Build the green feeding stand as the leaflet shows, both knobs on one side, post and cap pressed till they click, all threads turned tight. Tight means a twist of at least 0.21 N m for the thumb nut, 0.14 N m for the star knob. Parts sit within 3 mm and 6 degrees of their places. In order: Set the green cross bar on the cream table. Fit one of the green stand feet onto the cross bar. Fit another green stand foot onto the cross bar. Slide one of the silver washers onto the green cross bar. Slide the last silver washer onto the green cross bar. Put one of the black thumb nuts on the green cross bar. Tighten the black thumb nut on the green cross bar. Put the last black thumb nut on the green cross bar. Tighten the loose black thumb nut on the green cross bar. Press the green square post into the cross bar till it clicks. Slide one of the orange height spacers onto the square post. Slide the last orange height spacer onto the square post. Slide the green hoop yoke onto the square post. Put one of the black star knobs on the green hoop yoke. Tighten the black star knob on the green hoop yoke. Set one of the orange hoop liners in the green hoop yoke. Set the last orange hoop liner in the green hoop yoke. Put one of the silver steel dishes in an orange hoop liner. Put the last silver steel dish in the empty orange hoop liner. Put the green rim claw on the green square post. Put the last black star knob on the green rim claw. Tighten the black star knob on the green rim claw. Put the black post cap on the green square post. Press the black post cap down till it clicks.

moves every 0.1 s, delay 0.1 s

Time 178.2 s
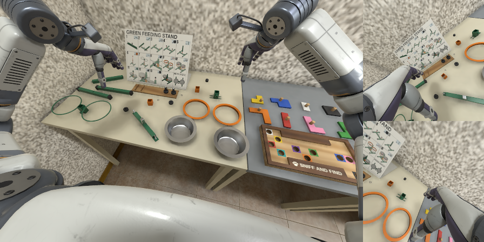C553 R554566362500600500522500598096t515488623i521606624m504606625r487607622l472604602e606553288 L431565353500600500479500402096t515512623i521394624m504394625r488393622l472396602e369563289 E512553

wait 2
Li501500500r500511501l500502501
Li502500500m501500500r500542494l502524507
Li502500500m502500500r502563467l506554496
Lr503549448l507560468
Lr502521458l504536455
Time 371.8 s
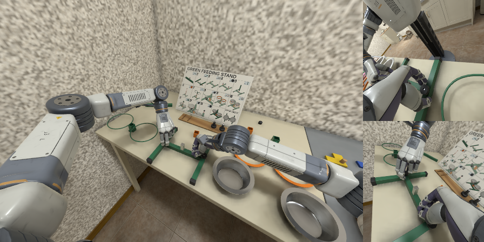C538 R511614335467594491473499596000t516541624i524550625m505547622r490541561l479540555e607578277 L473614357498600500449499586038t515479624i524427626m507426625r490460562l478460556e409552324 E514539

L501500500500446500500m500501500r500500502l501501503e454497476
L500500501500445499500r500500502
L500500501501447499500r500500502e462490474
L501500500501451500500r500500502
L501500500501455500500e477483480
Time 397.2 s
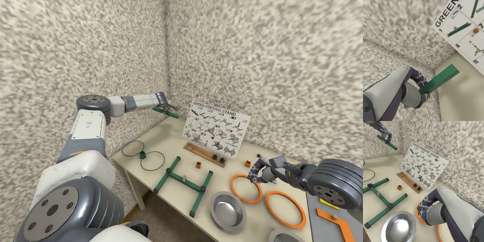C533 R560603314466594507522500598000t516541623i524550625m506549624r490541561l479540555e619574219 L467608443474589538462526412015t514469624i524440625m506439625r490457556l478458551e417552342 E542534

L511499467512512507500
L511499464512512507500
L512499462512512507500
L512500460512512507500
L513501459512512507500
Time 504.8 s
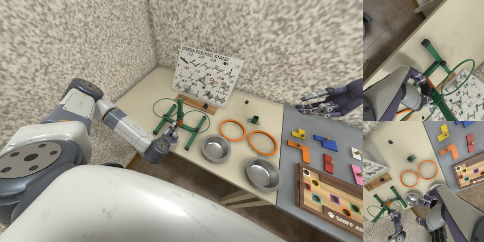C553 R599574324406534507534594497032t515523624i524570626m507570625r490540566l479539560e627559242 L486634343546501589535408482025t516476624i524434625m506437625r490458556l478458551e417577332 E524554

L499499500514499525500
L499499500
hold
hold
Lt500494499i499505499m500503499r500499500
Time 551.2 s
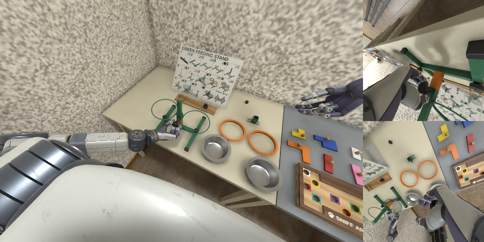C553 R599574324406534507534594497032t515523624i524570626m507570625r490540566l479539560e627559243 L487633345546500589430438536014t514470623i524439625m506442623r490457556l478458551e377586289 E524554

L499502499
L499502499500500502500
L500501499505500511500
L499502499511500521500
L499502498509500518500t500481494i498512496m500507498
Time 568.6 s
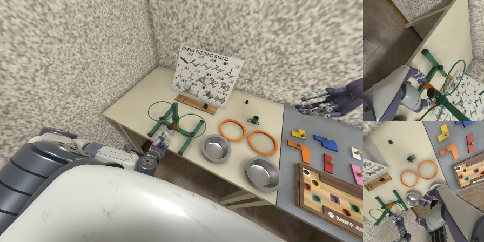C553 R599574324406534507534594497032t515523624i524570626m507570625r490540566l479539560e627559242 L474634328549500587537409479046t515483625i524423626m507423625r491460566l478461560e386595296 E524554

hold
hold
hold
hold
R499498500500499496500
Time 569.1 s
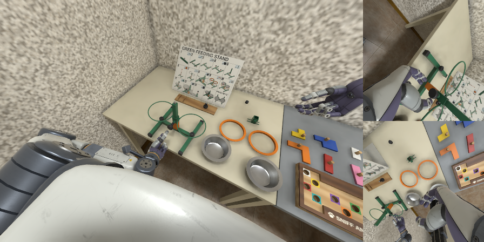C553 R599574324406534507534594497032t515523624i524570626m507570625r490540566l479539560e627559242 L474634328549500587537409479046t515483625i524423626m507423625r491460566l478461560e386595296 E524554

R498497501501498492500
R493499504502497488500
R488503506502496485500e499488506
R483511507501496484500e499487505
R479518508501496484500
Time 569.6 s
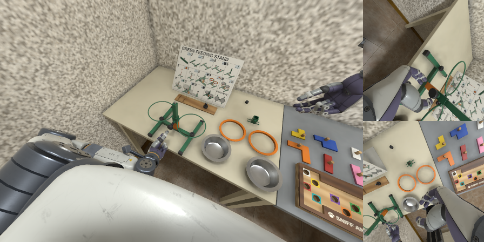C553 R595575325415552503552585502032t515523624i524570626m507570625r490540566l479539560e627555245 L474634328549500587537409479046t515483625i524423626m507423625r491460566l478461560e386595296 E524554

R476525511502496483500
R473531513502496483500
R471536513502496484500
R470538513502496485500
R471539512502496485500
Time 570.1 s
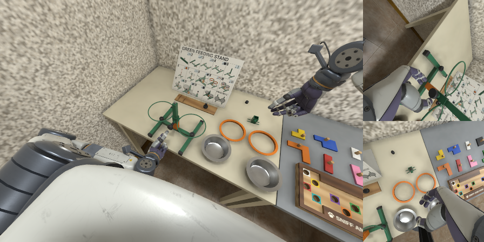C553 R582593331435576499576565509032t515523624i524570626m507570625r490540566l479539560e622558254 L474634328549500587537409479046t515483625i524423626m507423625r491460566l478461560e386595296 E524554

R471540512502496485500
R472541512502496485500e481509525
R472541512502497486500e479509525
R473541511502497485500e476513525
R474542510502496485500e472513527
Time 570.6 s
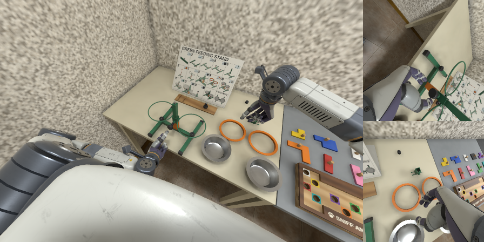C553 R567615338459591498589541517032t515523624i524570626m507570625r490540566l479539560e610564268 L474634328549500587537409479046t515483625i524423626m507423625r491460566l478461560e386595296 E524554

R475543510502496484500
R478540509502496484500
R481538507502496484500
R485534505502496484500
R490524503502497486500
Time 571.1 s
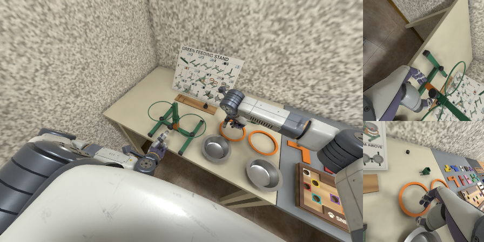C553 R556638343488599499596512526032t515523624i524570626m507570625r490540566l479539560e594572280 L474634328549500587537409479046t515483625i524423626m507423625r491460566l478461560e387595296 E524554

R495515501501498490500
R499507500
R500502500500500499500
hold
R500500500
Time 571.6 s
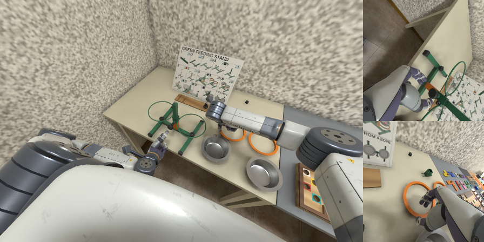C553 R554643344500600500596500528032t515523624i524570626m507570625r490540566l479539560e589574282 L474634328549500587537409479046t515483625i524423626m507423625r491460566l478461560e386595296 E524554

hold
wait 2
R500509500
R500517501e496505500
R500518501
R501514501501499500500
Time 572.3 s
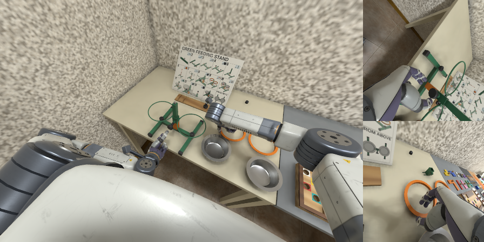C553 R554648344500600500596500528032t515523624i524570626m507570625r490540566l479539560e587576282 L474634328549500587537409479046t515483625i524423626m507423625r491460566l478461560e386595296 E524554

R500513500
R500511499500500500500
R500506500
hold
hold
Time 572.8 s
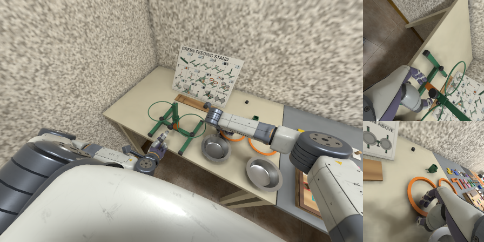C553 R555654344500600500596500529032t515523624i524570626m507570625r490540566l479539560e586579282 L474634328549500587537409479046t515483625i524423626m507423625r491460566l478461560e386595296 E524554

Rt500505500i500494500m500496501
hold
Rt500505500i500494500m500495500
R500500500t500504500i500494500m500494500
Rt500504500i500494500m500494500
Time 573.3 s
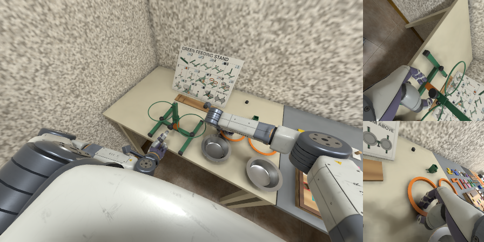C553 R554654344500600500596500529019t515529624i524563626m507564626r490540566l479539560e586579282 L474634328549500587537409479046t515483625i524423626m507423625r491460566l478461560e386595296 E524554

Rt500504500i500494500m500494500
Rt500504500i500494500m500494500
Rt500504500i500494500m500494500
Rt500499500i499499500m500494500
Rt501505499i499496499m500498499
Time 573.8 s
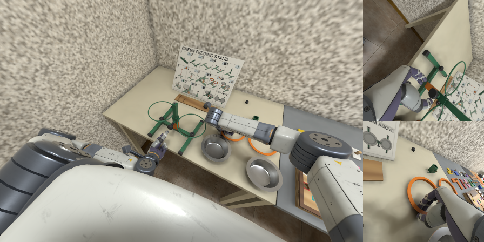C553 R555653344500600500596500529010t515531625i524556626m507556626r490540566l479539560e586579282 L474634328549500587537409479046t515483625i524423626m507423625r491460566l478461560e386595296 E524554

Rt501513496i498494497m499496497r500500498l500500498
Rt502520494i498492497m499494496r500500497
Rt502520493i498491496m499493496r500500497l501500497
R500499500m499492496r500500497
R500497500r500500497l501501498
